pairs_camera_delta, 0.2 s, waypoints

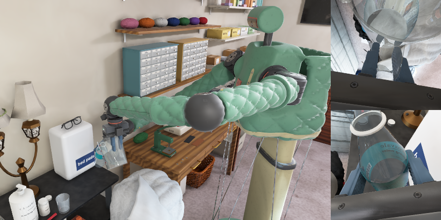R -357 239 1362, -64 67 -37, -77 -57 28, 60. L -227 176 1164, 0 94 33, 81 -19 55, 22. Camera 913, 4 -92 -38

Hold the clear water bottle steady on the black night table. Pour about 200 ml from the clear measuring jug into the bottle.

R: position x=+0 y=+1 z=+0 rotation rx=+0.1 ry=+0.2 rz=-0.3 grip=-2 | L: position x=-7 y=-12 z=+7 rotation rx=-3.1 ry=+0.8 rz=-2.3 grip=-10
